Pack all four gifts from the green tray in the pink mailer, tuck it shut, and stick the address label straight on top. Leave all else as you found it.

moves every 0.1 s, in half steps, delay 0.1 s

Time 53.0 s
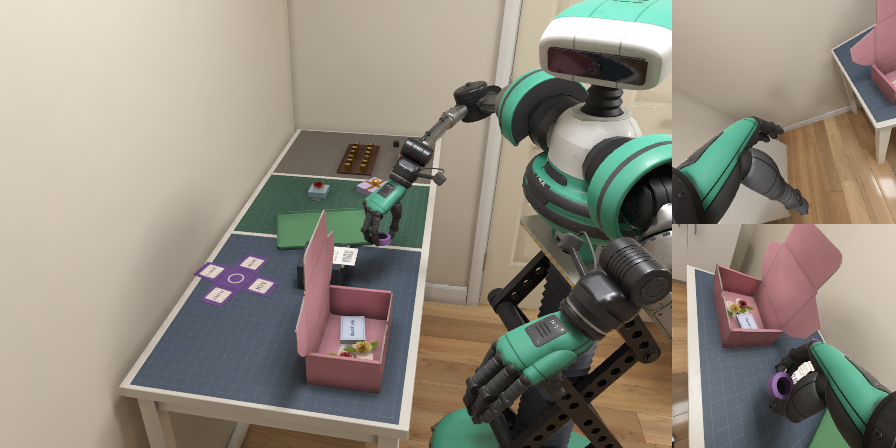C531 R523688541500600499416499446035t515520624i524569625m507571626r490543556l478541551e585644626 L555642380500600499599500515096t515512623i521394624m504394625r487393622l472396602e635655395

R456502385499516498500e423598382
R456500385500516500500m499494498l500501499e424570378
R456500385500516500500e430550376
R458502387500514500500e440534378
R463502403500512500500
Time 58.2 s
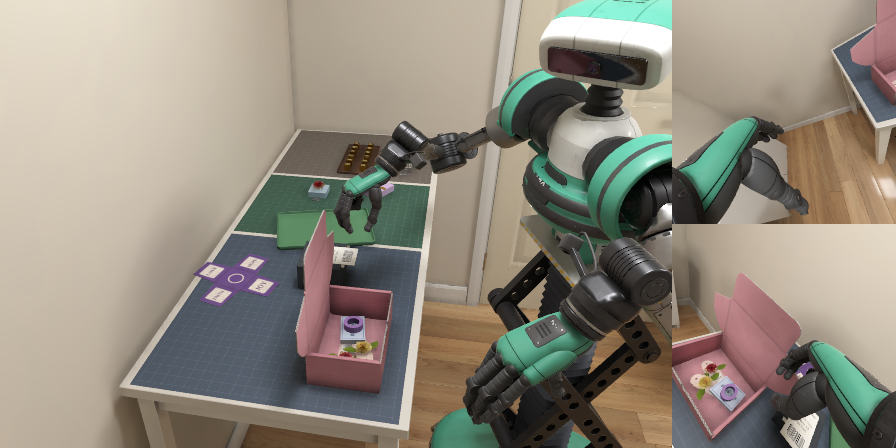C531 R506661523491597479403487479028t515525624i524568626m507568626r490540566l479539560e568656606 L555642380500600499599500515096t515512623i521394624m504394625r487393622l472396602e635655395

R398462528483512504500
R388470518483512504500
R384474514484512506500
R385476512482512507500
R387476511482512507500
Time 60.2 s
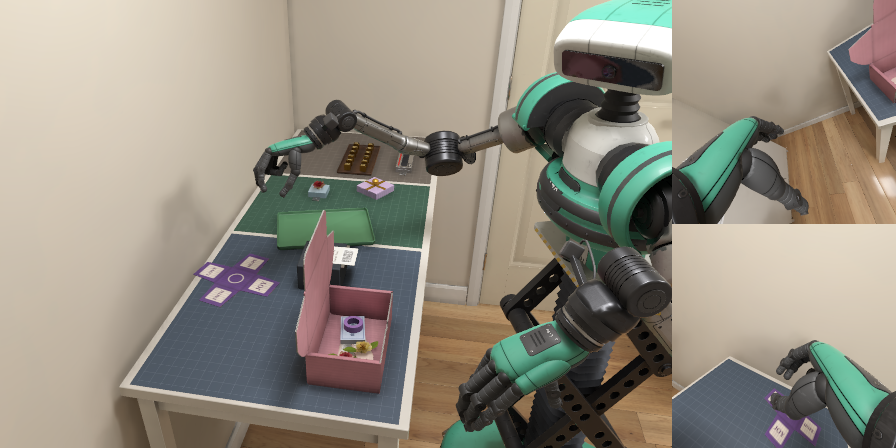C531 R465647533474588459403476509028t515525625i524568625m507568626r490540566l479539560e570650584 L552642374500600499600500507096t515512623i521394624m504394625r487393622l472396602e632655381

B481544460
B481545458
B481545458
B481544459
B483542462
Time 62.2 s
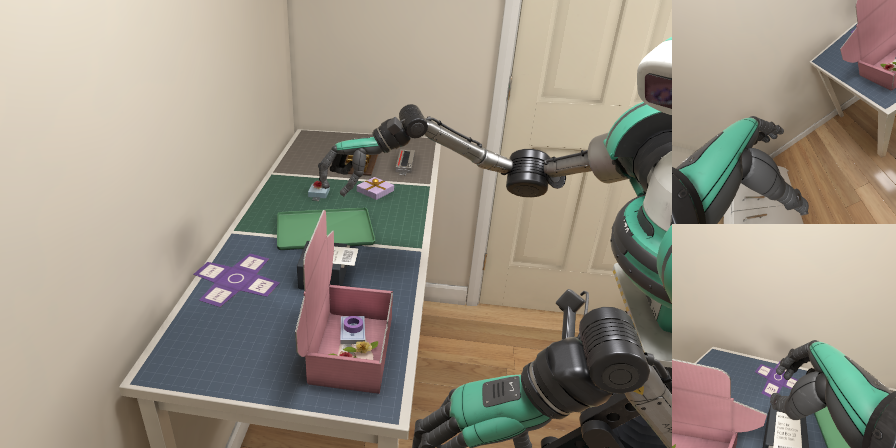C531 R496647534465588468409476534028t515525625i524568625m507568626r490540566l479539560e609650557 L538642358500600499598500480096t515512623i521394624m504394625r487393622l472396602e618655346

Lr500504501
Li501500500m501500500r500524499l501512505
Li502500500m502500500r501558481l505543504
Li502500500r502559455l507563480
Lr502538451l505550456
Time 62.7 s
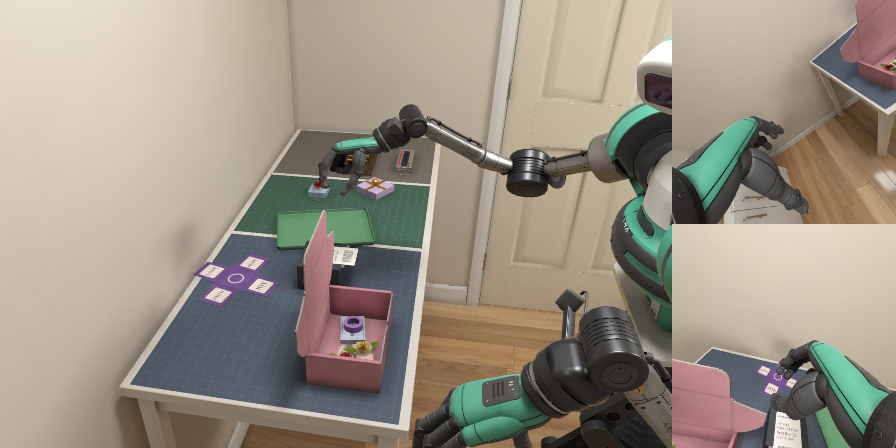C531 R496647534465588468409476534028t515525625i524568625m507568626r490540566l479539560e609650557 L538642358500600499598500480096t515512623i522395624m505394625r488438613l475426609e618655346

Lr502511468l503522458
hold
Ll500498493
R500500500 L497500505t500497501i501507501m500504500r500499495l500499496
R500504500 L485504523504500502500t500491501i500512501m500509500l500499497
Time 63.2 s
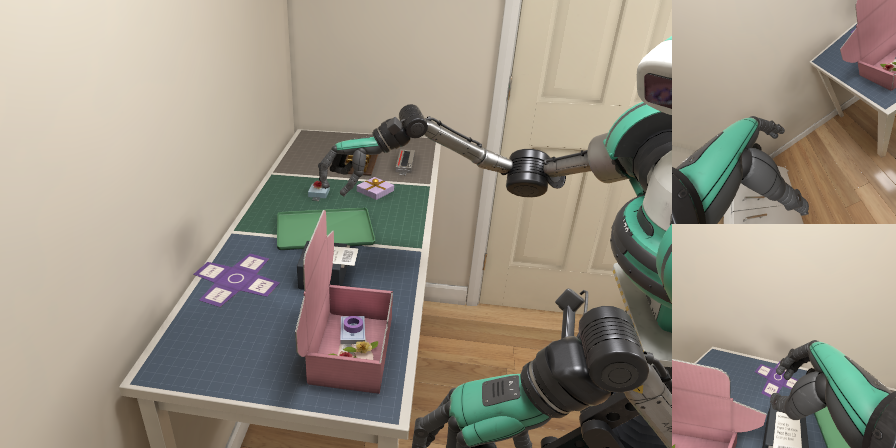C531 R496647534465588468409476534028t515525625i524568625m507568626r490540566l479539560e609650557 L538642358500600499598500480096t515512623i523395624m506394625r490461570l479461562e618655346

R500508500 L469510547507498502500t500489501i500514501m500512500
R500512500 L452516571511496504500t500489500i500512500m500512500
R498514501 L441520586512496505500t500488500i500511500m500512500
R498516501 L438520594515498508500t500488500i500511500m500512500
R500518500 L436520595515496508500t500486500i500511500m500512500
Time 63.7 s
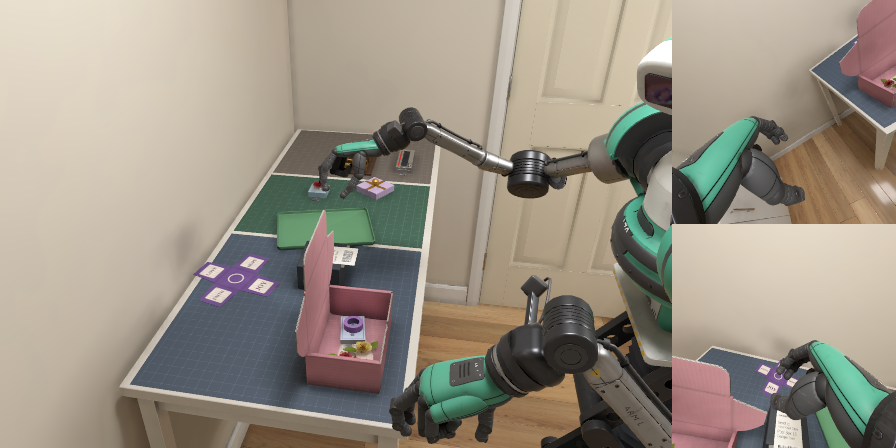C531 R496649534465588468409476535028t515525625i524568625m507568626r490540566l479539560e610651557 L527646374497600507598504483067t515495624i523415626m506412625r490460566l479461560e612654347

R500516500 L437522597516496507500t500488500i500512500m500512500
R500516500 L436522595516496507500t500489500i500511500m500512500
R500516500 L436522595516496507500t500490500i500506500m500510500
R500516500 L436520598515496508500t500492500i500504500m501505500
R498516501 L436522598515498508500t500497500m501503500
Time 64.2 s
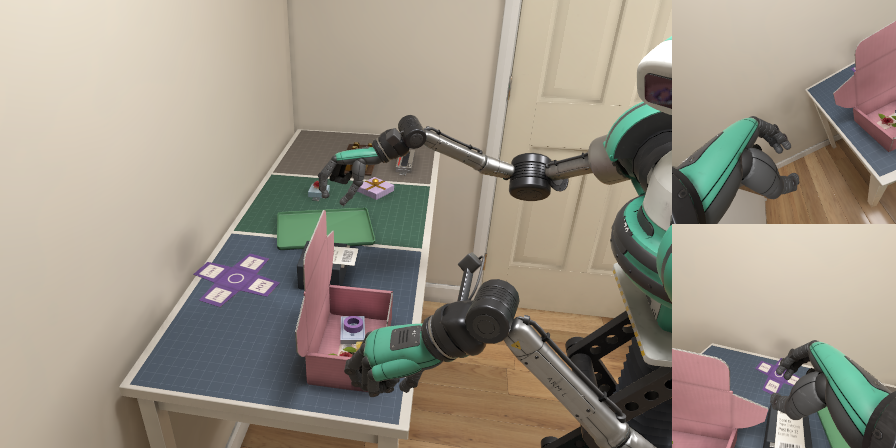C531 R496654534465588468409476534028t515525625i524568625m507568626r490540566l479539560e611653557 L511651398491598520598511487033t515478624i523430626m506430625r490460566l479461560e600655354

R498516501 L436522598516498507500i500502500
R500516500 L436522598516496507500t500494499i500504499m500505499r500500499l500500499
R500516500 L436520598515496508500t500499500i501500500m500501500r499500500l501500500
R500516500 L436522598515496508500i500499500r500500501
R500516500 L436522598516496507500r500500501
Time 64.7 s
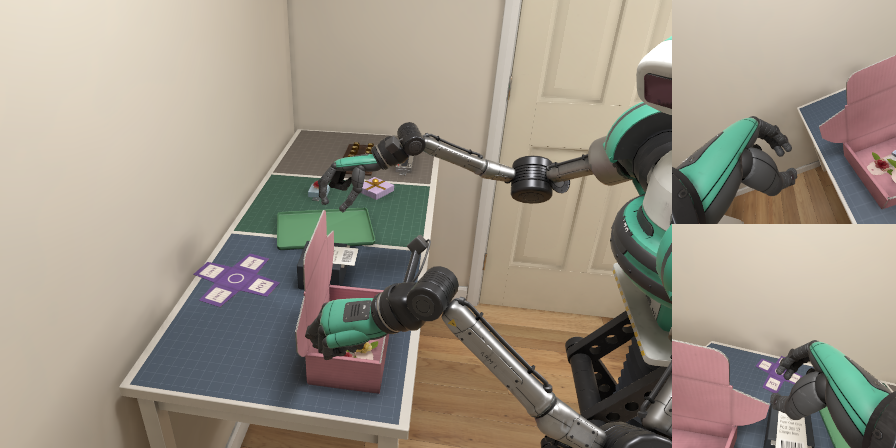C531 R495658534465588468409476534028t515525625i524568625m507568626r490540566l479539560e612654556 L494656423485593532598518491025t515473624i524433625m507433625r490460566l479461559e587660370

R500516500 L437522597516496507500
R500516500 L442520590514496507500
R500512500 L452516574511496507500
R500508500 L467512554508498506500
L482506528
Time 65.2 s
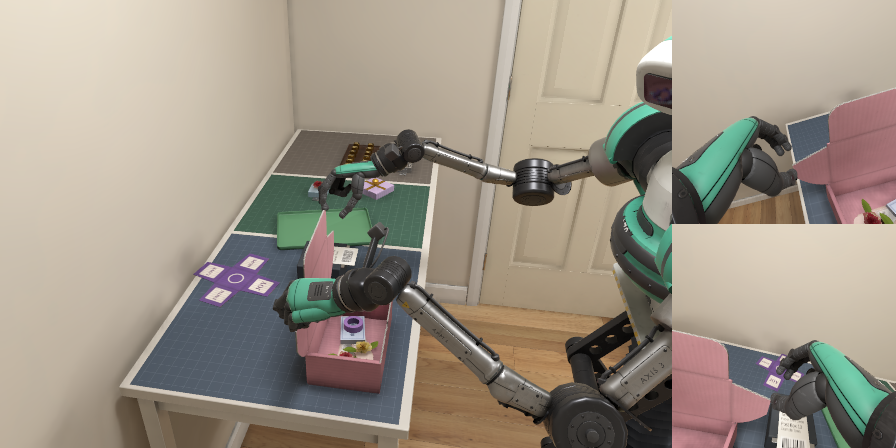C531 R495662534465588467409476534028t515525625i524568625m507568626r490540566l479539560e613656556 L480661445480588543597523497028t515475624i523432625m507432625r490460567l479461560e580661387

hold
hold
hold
hold
R498514491500498500500 L500514503
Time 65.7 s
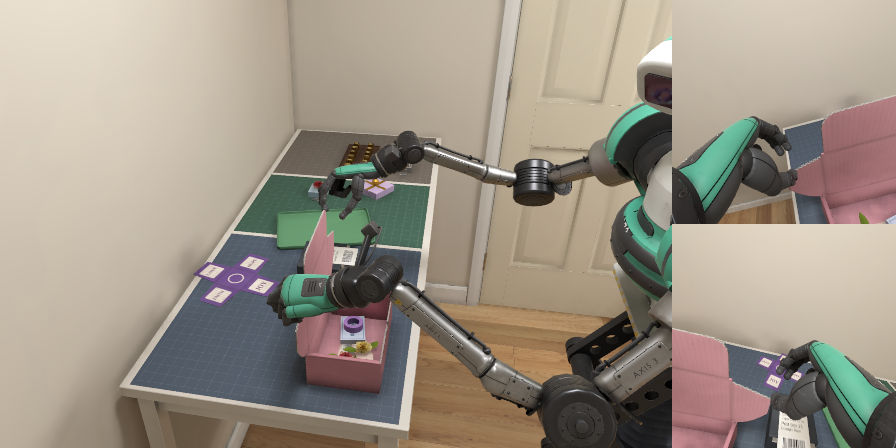C531 R495662534465588467409476534028t515525625i524568625m507568626r490540566l479539560e613656556 L478662448479588543597525497028t515475624i523432625m507432625r490460567l479461560e580661388

R496528483 L499528506502498499500
R495538475500498500500 L499536508
R494536477 L499534508
R495536478500498500500 L501534507
R496534480t500503500i500497500m500496500 L501532507t500497500i500503500m500503500
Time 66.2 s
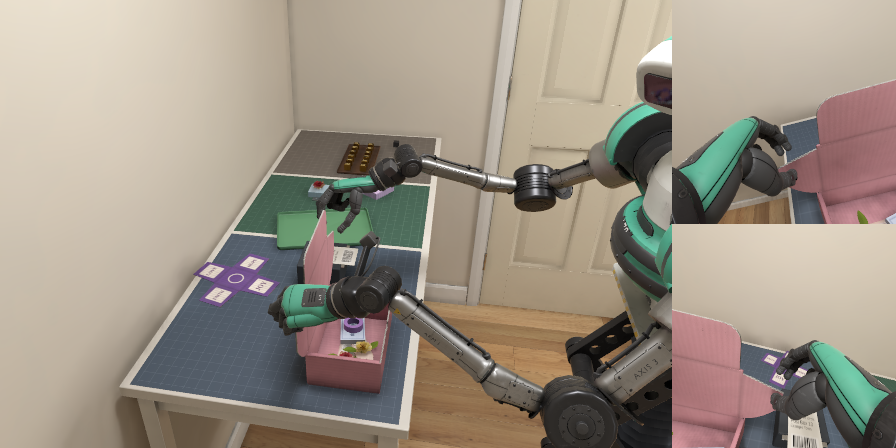C531 R494671529465588467409476533028t515525625i524568625m507568626r490540566l479539560e613659553 L478670449479587544597524498028t515475624i523432625m507432625r490460567l479461560e582664389

R498522486t500505500i500495500m500494500 L501520504t500494500i500505500m500505500
Rt500505500i500495500m500494500 Li500505500m500505500
Rt500505500i500495500m500494500 Lt500495500i500505500m500505500
Rt500504500i500495500m500494500 L500498500t500496500i500505500m500505500
Rt500505500i500495500m500494500 Lt500496500i500505500m500505500
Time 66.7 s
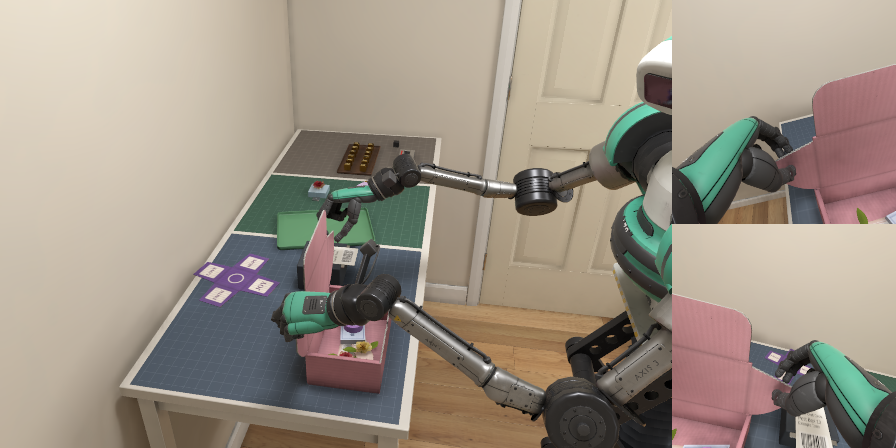C531 R494673527465588467408476532013t515532625i524561626m507560626r490540566l479539560e613660551 L478673450479587544597524498013t515468624i524439626m507439625r490460567l479461560e583664389

R500500500t500505500i500494500m500494500 Lt500495500i500506500m500506500
Rt500505500i500494500m500494500 Lt500495500i500506500m500506500
Rt500505500i500494500m500494500 Lt500495500i500506500m500506500
Rt500505500i500495500m500496499 Lt500495500i500505500m500505500
Rt500506498i499497499m499496498r500500499l500500499 Lt500495498i499503499m499503498r500500499
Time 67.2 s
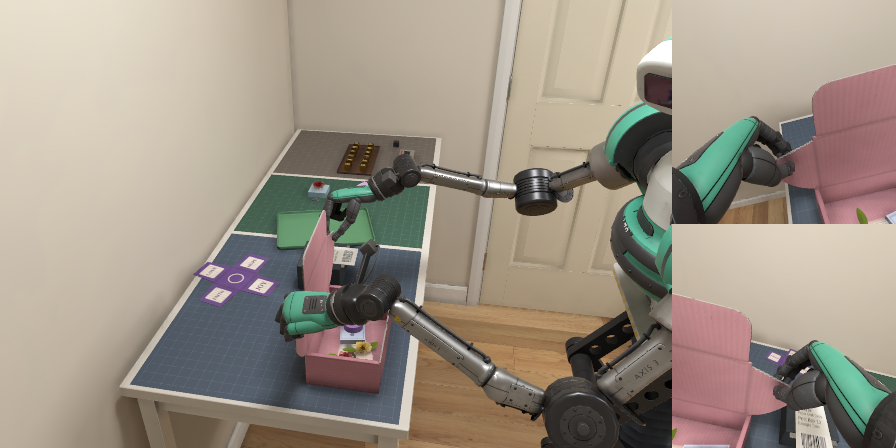C531 R493673527465588467409476532001t515537625i524553626m507553627r490540566l479539560e613660551 L478673450479587544597524498001t515463625i524447626m507447626r490460567l479461560e582664389

Rt501516493i498493496m499491494r500500497l500500497 Lt501484493i498507496m499507495r500500497l500500498
R500500500t503526488i497489494m498487492l501500497 Lt503474488i497511494m498512492l500500497
Rt503527487i497488494m498486492r500500497 Lt503473487i497512494m499513493r500500497
Rr500500497l501501497 L502498499500498500500r500500497l501500497
R501498502496508498500m500486492r500500497 L502498499502490496500t503475488m499513493r500500497
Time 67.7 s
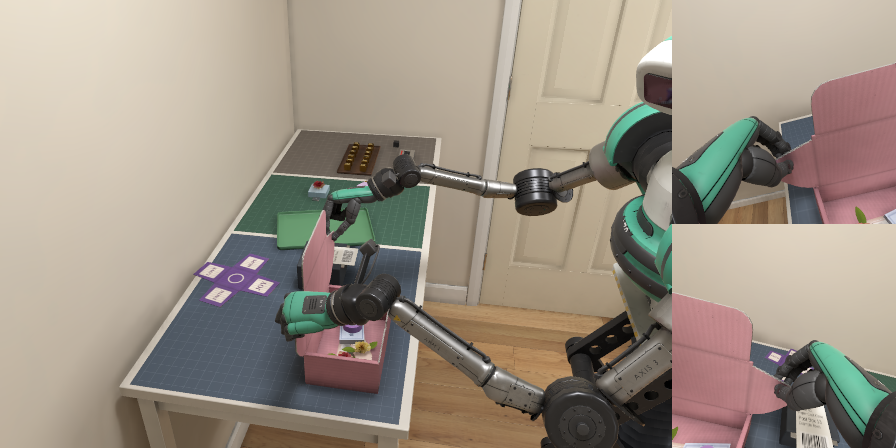C531 R493674527465588467408476532000t516540624i524552625m509552625r490540562l479540556e613660551 L478673450479587544597524498000t515460623i523448625m509448625r490460563l479461557e583664389

R503498500492518494500r500500497 L504498499504480492500r500500497l501500498
R507500499487530487500r500500497l500500498 L504498499507470486500r500500497l500500498
R509500498484538484500 L506498498509460480500
R509500498482544481500r500501497l500500498 L509498498511456478500t505475489r500499497l500500498
R512500498482544481500e481500474 L513498500511456478500
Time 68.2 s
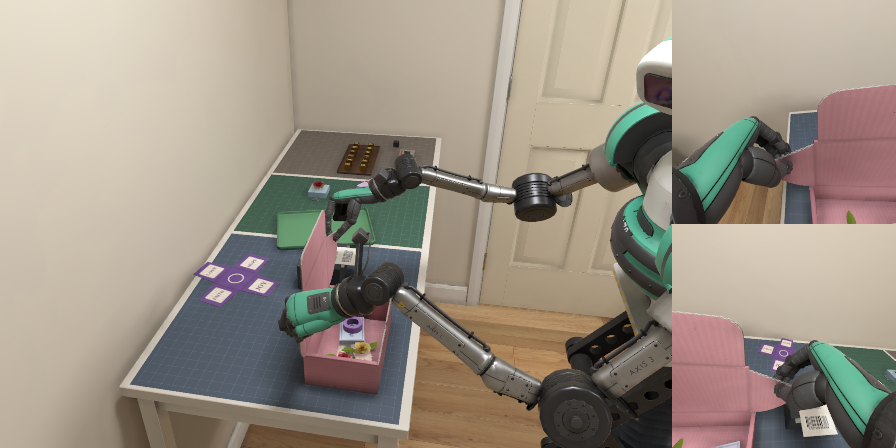C531 R495674526465587466419490558000t515540624i524551624m509553626r490540558l479540553e611662546 L480673450479587544596510526000t513461624i522449624m503447625r490460559l479461553e582666396

R515500496482544481500t504526488i496490496m496484491l500501498e481498477 L516498500511456478500
R515500493483544483500 L517498502509454477500t506473488i499509496m502515492r499499499l500499499e486490524
R517500489482544481500i497492496m496482490r499501499 L518498503509454477500e483484517
R517502486482544481500 L521498506511456478500t508473487i499507497r500499499e480480514
R517502480480542483500 L523500512511456478500e479476512
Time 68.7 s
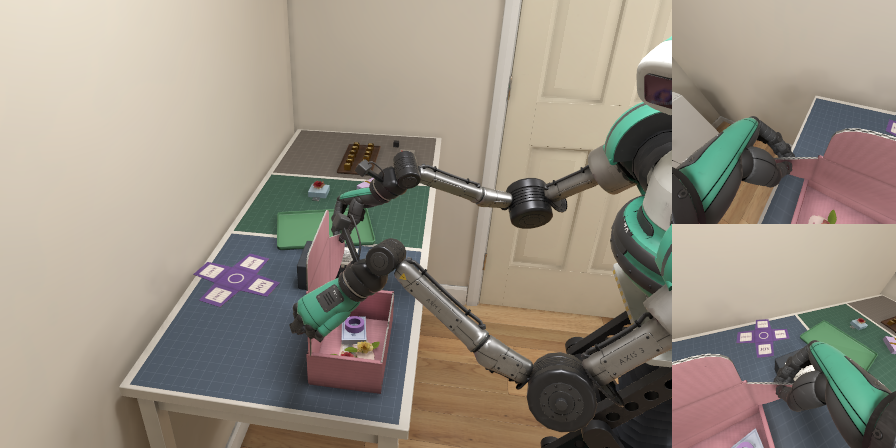C531 R499673525465588467448511585000t512540624i522549624m507554626r490542556l478541551e606661539 L484672450479588543578489561000t512460624i523452624m510445626r490459557l478460552e580663402

R519502473480542483500t508526488i499493497m497481489r500502499l500501500e476490471 L525500518511458478500t508474488i498506497m495517490r500499499l500499499e476472509
R517502465482538484500e475484479 L527500527510462481500e477474514
R514502457486532486500e477480485 L529502535509468482500e481478518
R512502451488524492500e481484487 L527502542508476488500e487482519
R509504451491516495500t507527487m498484491e487486490 L526502544506484495500e490486513
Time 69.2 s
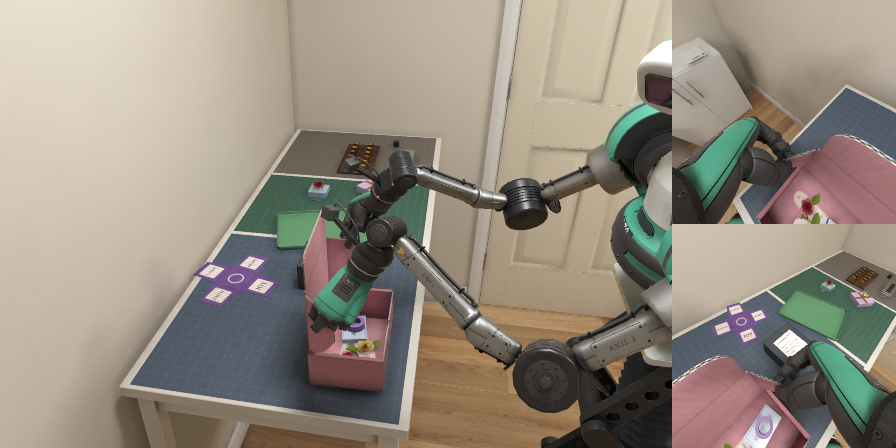C531 R503673517464587468479526594000t515539624i523551625m507552625r490543556l478542551e600658534 L490672456477587543552474581000t514460624i523448625m507447625r490458556l478459551e575658405

R506504454494508499500e491492495 L520504540504490499500t507474488i498511495m498514492r500499500e493492511
R502506462496502501500t505528487i498490496m498486493e493494495 L514504535e494494508
R501506473e497498497 L509502526t504473487m499512494e497496505
R499504483t501529487i498487495m499488494 Lm502508496
Rt497529486i497485493
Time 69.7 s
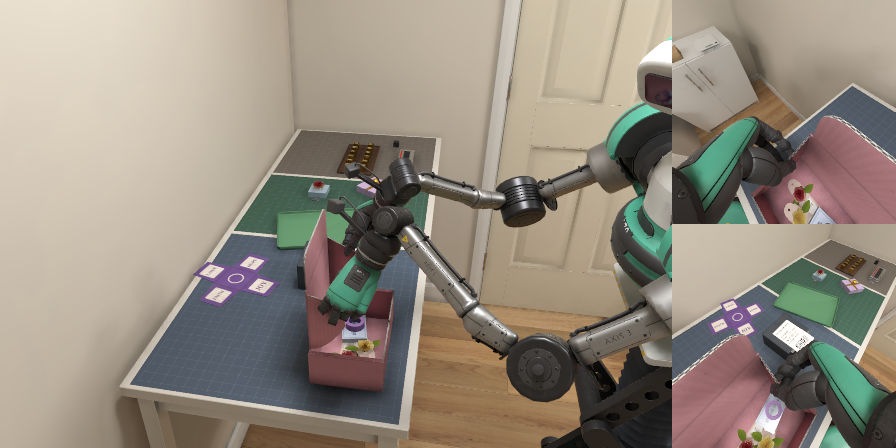C531 R504674512462587469485527595001t522537625i524555626m509551625r490543556l478542551e599656534 L493673461474587542547473584000t519462624i525445625m503451623r490457556l478459551e574656406

L502502512t500473487
Lt498473487i495516493
Rt495529487
hold
R504504489498496507500t493526488i499487495m497490494 L508504509507504505500t498476489i496513495m499509496
R514510488498496517500t493524490i499488496m497491496 L518510509509504514500t497478490i497512495m499507496
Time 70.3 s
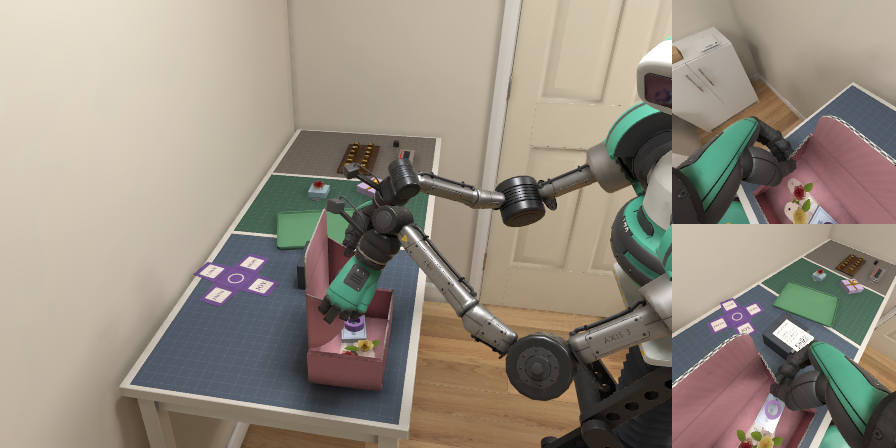C531 R504674512462587469486527595001t521537625i523555626m508550625r490543556l478542551e599657534 L493673461475587542547473584000t519462624i524446625m506449624r490457556l478459551e574657406

R525518487500494528500t492523490i499490496m498492496 L529520504509506526500t497479491i497511496m499507497
R537524485504494539500t492521491i498490497m499493497 L541526502509506536500t496480492i498511496m499506497
R541532484505494543500t492520491m499494497 L545534501510506541500t496481492
R540536485504496546500t491520492i498491497 L544540503510506544500m500505498
R535540486505494543500t490519492e582538536 L541546502510506541500t497482492i498510496
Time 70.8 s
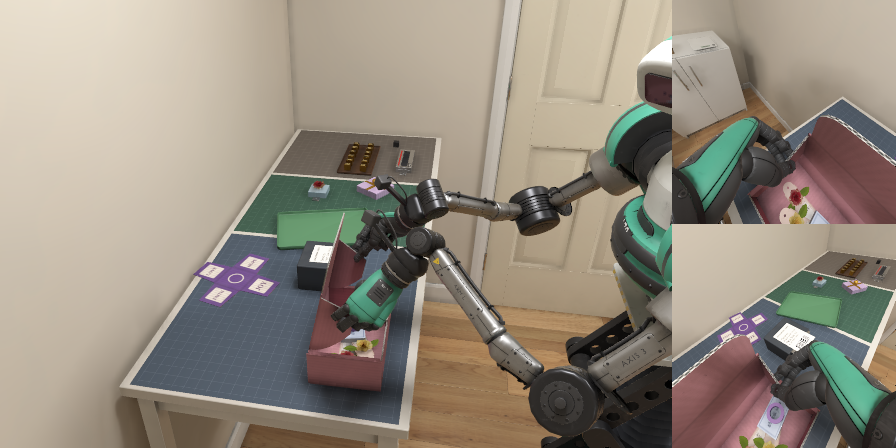C531 R511679510439575473479517596000t520538624i524555626m506550625r490543556l478542551e616669541 L500678459451574546553483583000t517462624i523445625m505449624r490457556l478459551e587669393

R534544487504494539500m500495498e574528532 L538550502509506536500t496482493
R531546487503494529500m500496498 L533552502506506526500m500504499
R527548488503494519500t491518492 L530554501506508516500t496482493i498509497
R522548489502494512500 L525556502502506509500e529510476
R518550490501494507500 L520558502501506504500
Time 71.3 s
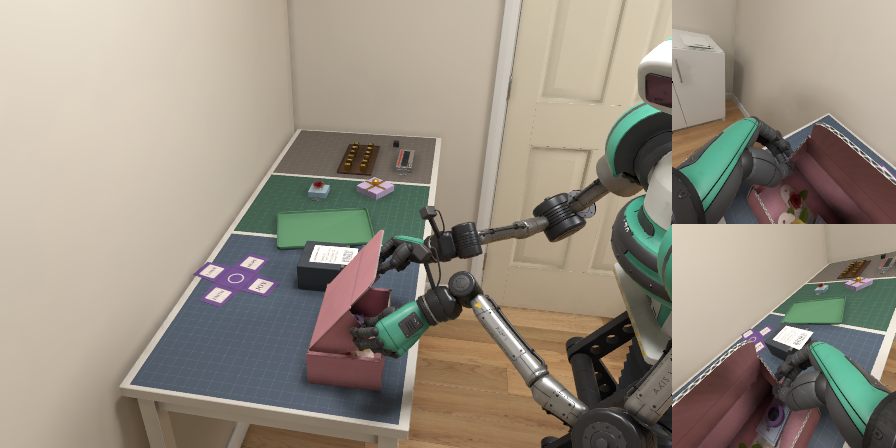C531 R518689510422558476476507597000t516538624i524555626m506551625r490543556l478542551e630674545 L508687458435557550557493582001t515463624i523446625m506448625r490457556l478459551e598675384

R512548490501494504500 L514554501500506503500
R508540491501494504500 L510548502501506502500
R502526490 L507534505
hold
R498504491
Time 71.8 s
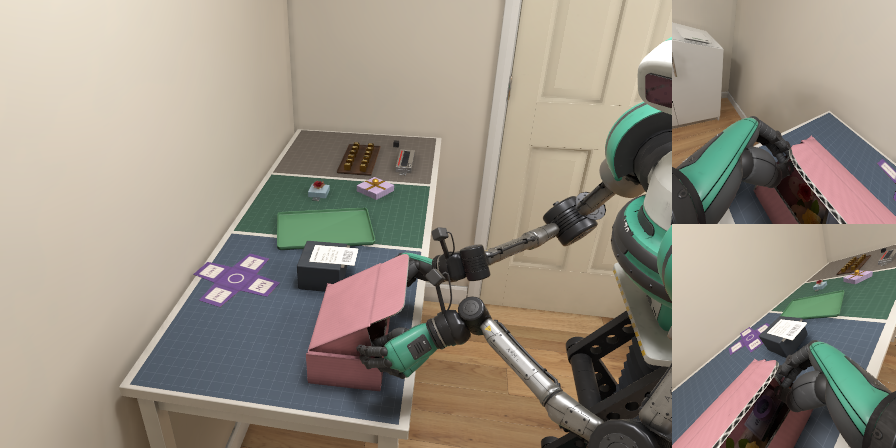C531 R521698510419554476475505597001t514537624i524555626m506551625r490543556l478542551e635676545 L510696457432554551558495582001t514462624i523445626m506447625r490457556l478459551e602676382

Rt497518493m500496498
R498504491t497517493 Lt500483494m500506497
Rt498508497i499496499m500498499 Lt500492498i499504499m500503499
Rt499500500i500501500m499500500 L501512504t499500500i500499500m499500500
Rt500499500m500501500 Lt500501500m499499500
Rt500499500i500501500m500502500 L501512504t500501500i500498500m500498500
Rt499498500i500502500m500503500 Lt500502499i500498500m500497500
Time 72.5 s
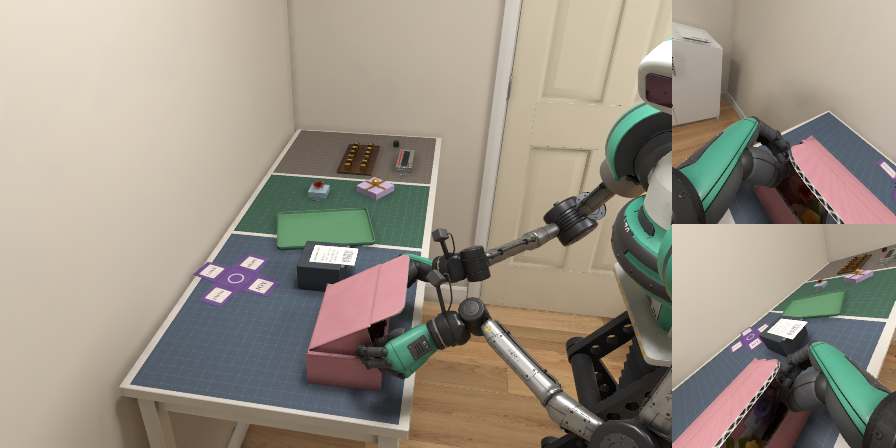C531 R521698509419554476474506597004t514535625i524557626m506551625r490543556l478542551e635676545 L510696457433554551558495581004t514465625i523444626m506447625r490457556l478459551e602676382

Rt499497499i500503499m500504500 Lt500503499i500497499m500496500
Rt500492499i500510499m500512500r500499502l500500502 Lt500508499i500491499m500487500r500501504l501502502
Rt501488500i499515499m500516501r500498506l501498505 Lt501512500i500485499m500479500l501502505
Rt501491500i499514498m500518500r500498504l501497505 Lt501509501i500488500m499478501r500503504l501502505
Ri498509498m501517501r500498506l501498505 Li500495500m499479502r500501505
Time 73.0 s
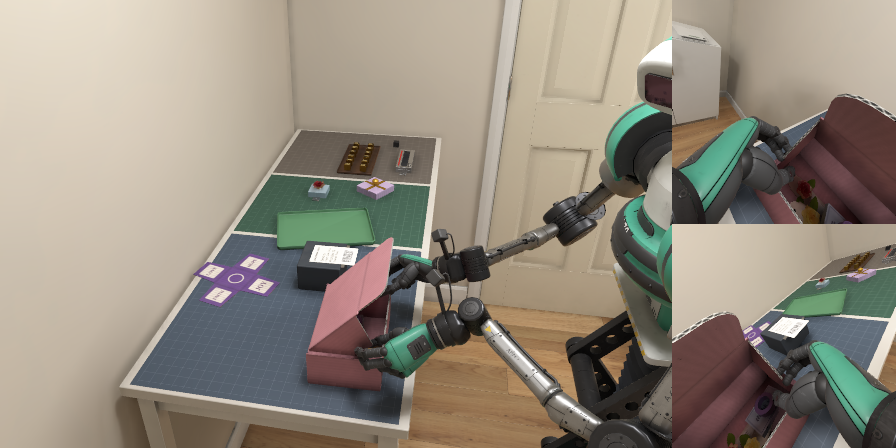C531 R521698508420554474473506596025t514526624i524571625m506560623r490542560l478541554e634676545 L510696458434554552559495581025t515474624i523431625m507437622r490458560l479461554e602676382

Rm501516502r500499505l500500503 Lm499491502r500501505
Ri499499500m501512502l500500502 Li500502500m500504501l500500502
R505498503i500497500l500500502 L507494499m501508501
R514490501i500495501m500506502r500500501 L517484496t500502499i500499500m501505500r500500501l500500502
R523480499i500494501m500503502r500500501e510494515 L525472490498504501500t500507500i500493501m500496500r500500501l500500502
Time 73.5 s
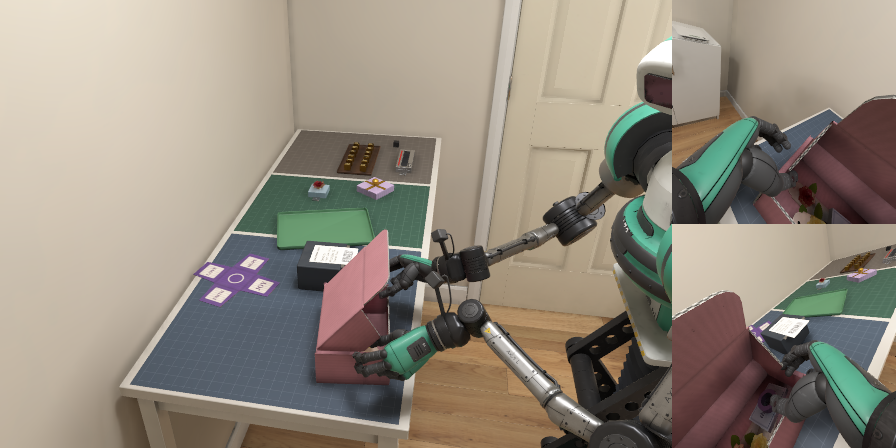C531 R521698509420555475473506596039t515523624i523577624m507576625r490540565l478539559e635676546 L511697457434555552559494581033t515477625i523430625m506428625r490460565l479461558e602676381

R532470494501498502500t500498501i501497501m500500501 L527464485496510501500t500513500i500487501m500488500
R539464491508496501500t501506499i501500500m499496499r500500499l501500500 L515462474490522501500t500517500i500484500m500484500
R544464484517492499500t500499500i501500500r500500501 L496464467484534500500t500518500i500483500m500483500e487454422
R540462477527486498500t501503499i500498500m500496499r500499500 L479468463480544501500t500515500i500486500m500486500e478436414
R534460469533482499500t500496500i500499500m500497500r500500501 L469470463479550499500t500509500
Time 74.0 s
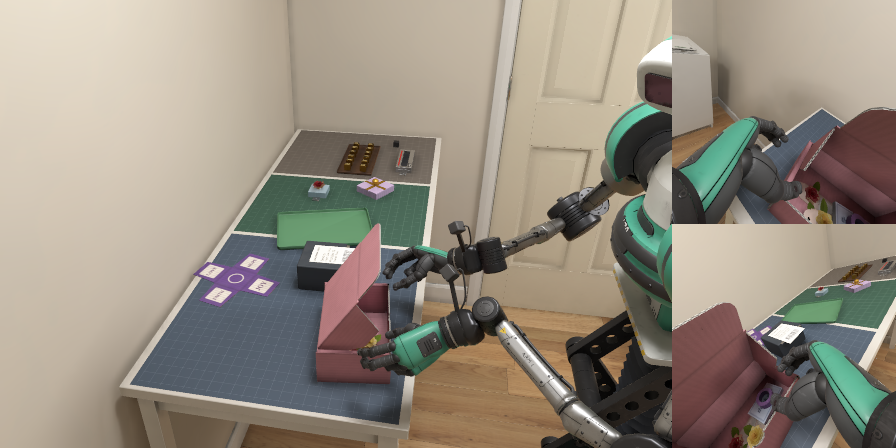C531 R531690507422557476469498595035t515524624i524573625m506575625r490540566l479539559e639674550 L514688452444559558573501569073t515497625i524409626m506409626r490460566l478461559e601667366

R525452464536482499500 L461474472477554501500
R519448461538482499500 L453480482477554501500
R512446459538482499500e466488500 L449488488477552501500
R509448458538482499500 L444490492477552501500
R502450459537482498500 L442492499478552502500
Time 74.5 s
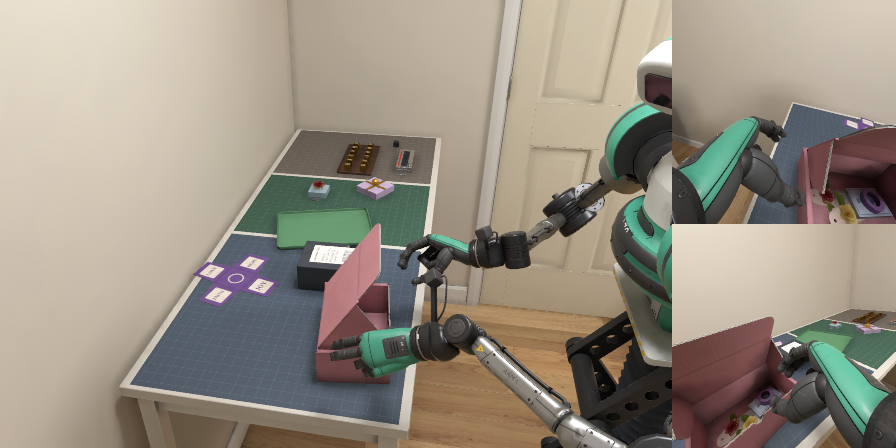C531 R537678497426565483454469583036t515521624i524572625m506572625r490540566l479539559e633672551 L505683447472571564595512528085t515504625i524403626m506403626r490460566l479461559e592650356

R495452457537480498500 L443496503478552502500
R486454455537480501500 L449504511477552501500
R479456453537482501500 L454512520477552501500
R473458452537482498500e442480481 L459518532477552501500
R473458452537480498500 L463520536476552502500
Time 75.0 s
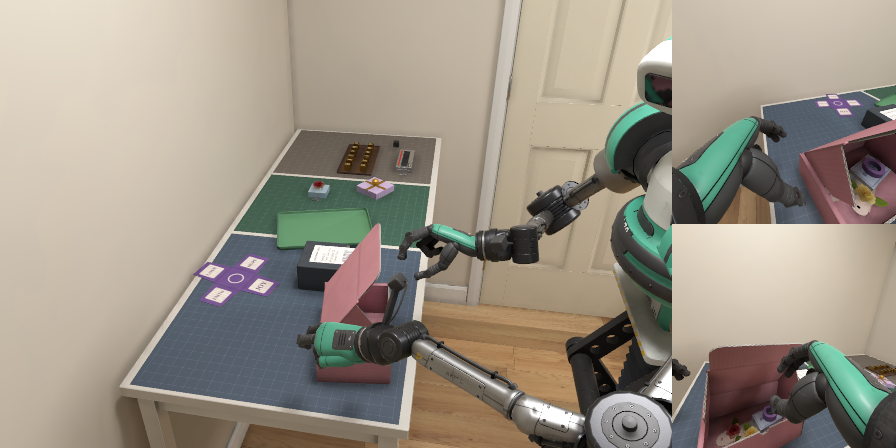C531 R534666486429570494441446560036t515521624i524572625m506572625r490540566l479539559e620669546 L493685450500583556597514480085t515504625i524403626m506403625r490460566l479461559e578639364

R474458454537480498500 L466522541476552502500
R476456452537482501500 L469522541476554502500
R476460455534482500500 L472522541478550502500
R480464460531484500500 L473520536481546503500
R481468464528484500500 L476518530481540503500
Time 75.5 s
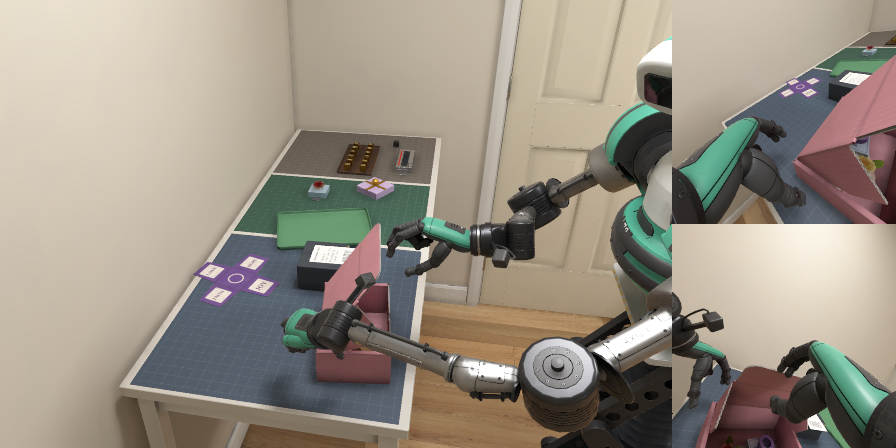C531 R527656475430572506433432529036t515521624i524572625m506572625r490540566l479539559e608662540 L485691459519592534578507437085t515504625i524403626m506403625r490460566l479461559e566639390

R486472470523488499500e468472490 L481512524484532503500
R489478478517490499500 L486508514488522502500
R494486484511494501500 L494506505493512501500
R498496494506496501500 Le499484543
hold
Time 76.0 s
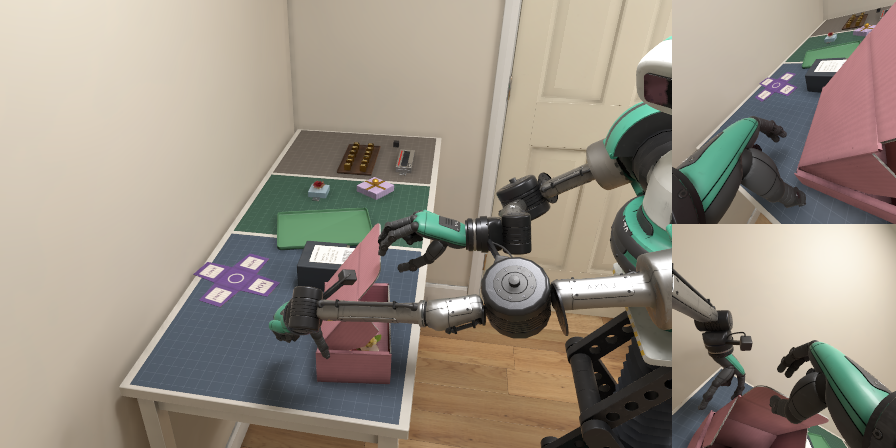C531 R523651469430571512430429512036t515521624i524572625m506572625r490540566l479539559e602659538 L483694464525595520562501421085t515504625i524403626m506403625r490460566l479461559e563631416

hold
R498502507500496500500m500499500 L503508497498494501500e501522445
R494504518498492501500 L518516503500490500500
R489506527500488503500t500506499i500497500m500497499r500500499l500500499 L535526505500486500500
R487510531501486507500t500501500i500499500m500498500l500499500 L542532507503484500500
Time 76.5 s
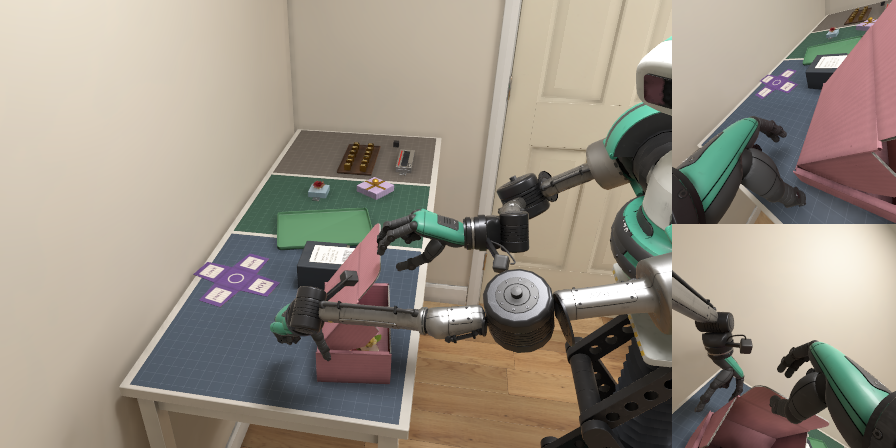C531 R522651472429570509430429509035t515521624i524572625m506572625r490540566l479539559e605657543 L484696464523595521565500424085t515504625i524403626m506403625r490460566l479461559e564637402

R483516527502488514500t500505500i500494500m500493500 L538528505503486500500
R484526518501492523500t500502501i500496500m500496500l500500501 L529520504
R485532507502496524500i500496500m500495500 L518514503500498500500
R486530502502498524500t500502500i500496500m500496500 L510510499
R489522499500500518500t500504500m500496500 L504504499
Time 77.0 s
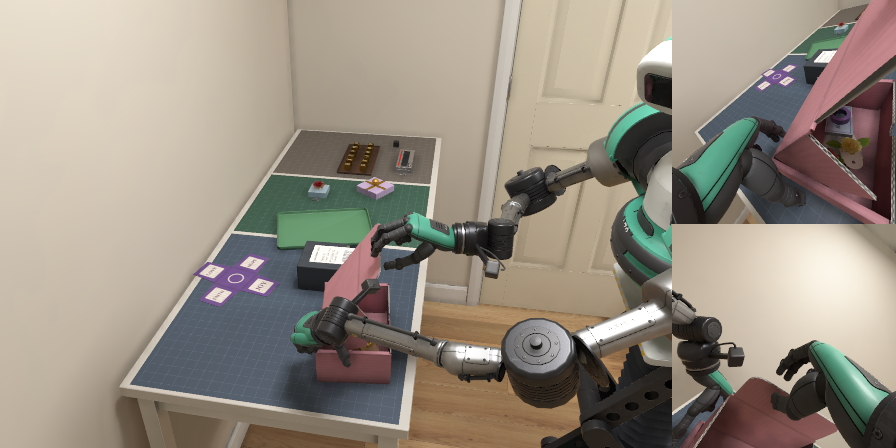C531 R518657476419558504442419503024t515526624i524566625m506565625r490540566l479539560e611659549 L492702465521595523571501430086t515504625i523403626m506403625r490460566l479461559e566641391

R494514499500500513500i500496500m500496500
R499506498t500504500i500496500m500496500 Li500501500
Rt500504500i500496500m500496500e496496501 Li500501499
Rt500504500i500496500m500495500 L501500502
Rt500504500i500496500m500496500
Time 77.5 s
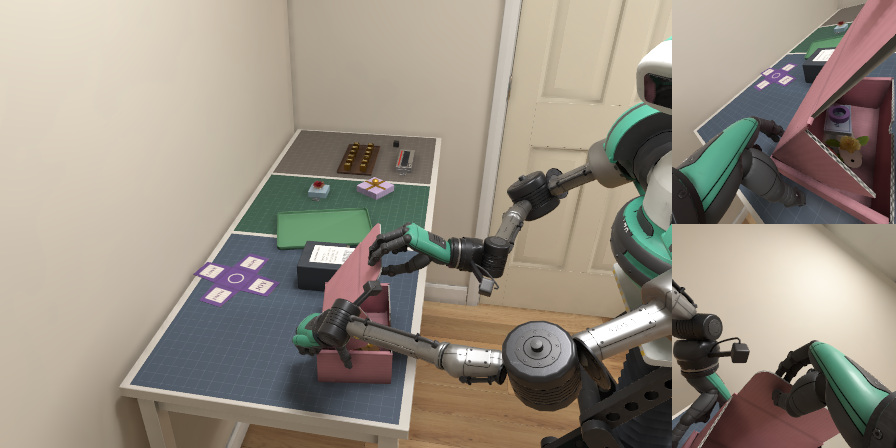C531 R517659476414552504448414502012t515532624i524560625m506558625r490540566l479539560e611660549 L492702465521595523571501430085t515504625i523404625m506403625r490460566l479461559e567641391

Rt500504500i500496500m500495500
Rt500504500i500496500m500495500
Rt500504500i500495500m500495500 Li500500501
Rt499500500i500495500m500499500
Rt500505498i499499499m500498498
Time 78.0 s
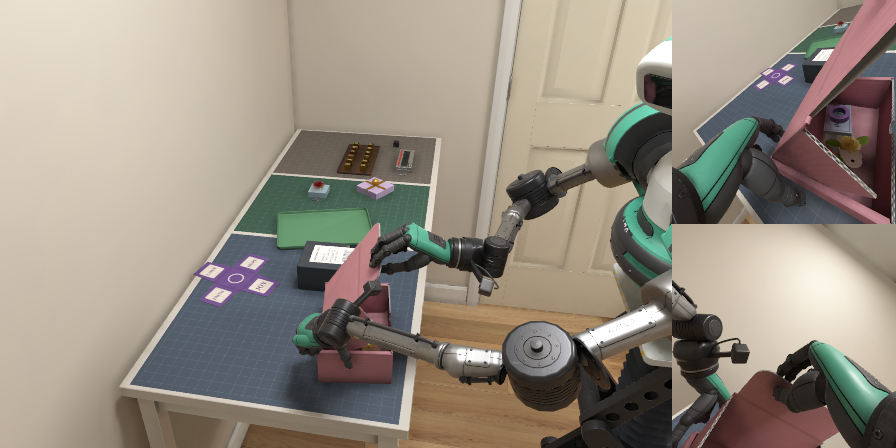C531 R517659476415552504448414502002t515536625i524554625m506553626r490540566l479539560e611660549 L492702465521595523571501430086t515504625i523403625m506403625r490460566l479461559e567641391

Rt501514495i498496497m500493496r500500498l500500498
Rt503523491i498492496m499489494r500500497
R501500502500500503500t503524490i498490496m499488494r500500497l501500497
R506504501501500510500r500500497
R513512500501502520500m498487493r500500497l501501497
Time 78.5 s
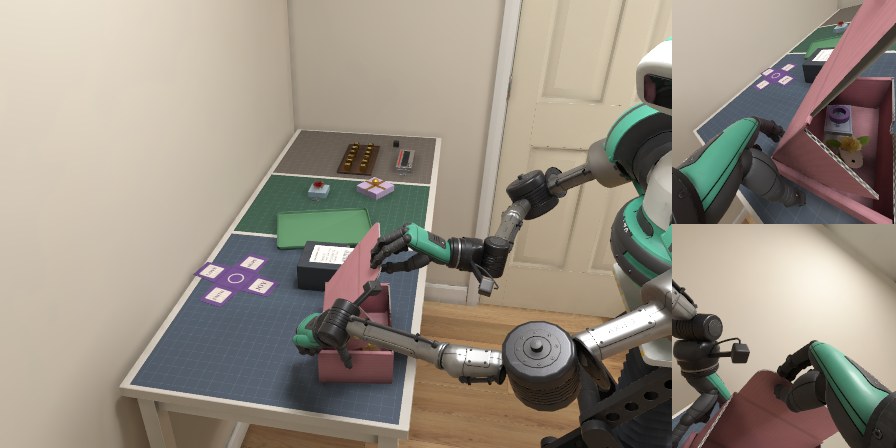C531 R517659476414551504449414502000t516539623i524553625m508552625r490540563l479539557e612660549 L492702465521595523571501430085t515504625i523404626m506403625r490460566l479461559e567641391

R521522501501502533500r500500497
R526530499501500541500r500500497l500500498
R526532499502500546500r500501497l500500498e511516488
R520532499503500547500
R512530498503500547500l500501498
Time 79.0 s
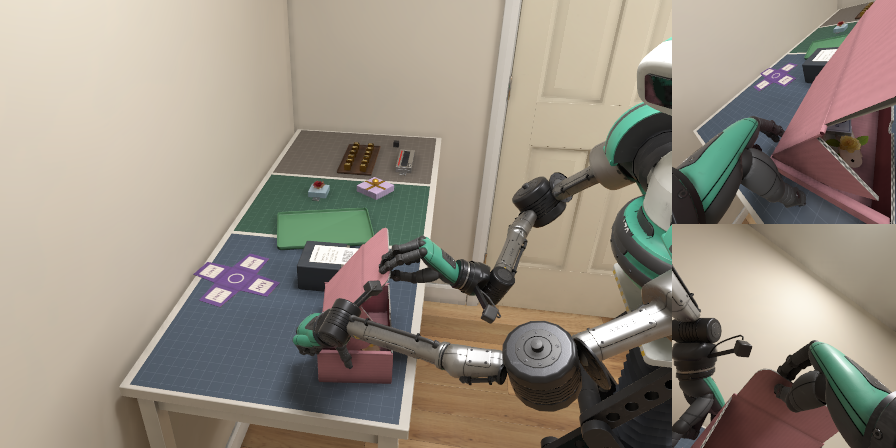C531 R522663476402521505479402501000t516539623i524553625m507553625r491541558l479540554e615665546 L492702465521595523571501430086t515504625i523403626m506403625r490460566l479461559e567641391

R507534499502500543500i497489495r499501498l500501498
R504536499501502536500 Li501501500
R503542500502502527500t502520492i497487495m498485492r499501499l500501499
R498546501501500517500 Li502504500
R494550502501500510500 L501500502i502506501
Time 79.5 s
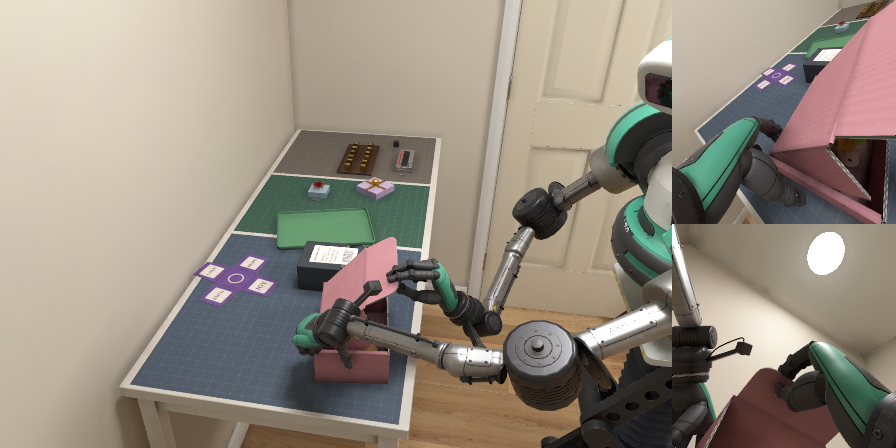C531 R525670475401489505511401500000t515541623i523555625m508554626r490542556l478541551e613669537 L492702465521595523572501430088t515504625i522398624m506403625r490460566l479461559e567641391

R487548503t502517493i498486494m496484490r500501499 Li503509502
R484544503t501513495i498490496m496487493r500501500 Li503511502
R483538504t500505498i499498499m499496499 Li504512502
R485532504t500501499i500502501m501502501r500499500 Li504512502
R487528503t501501499i500504501m502503501 Li503511502
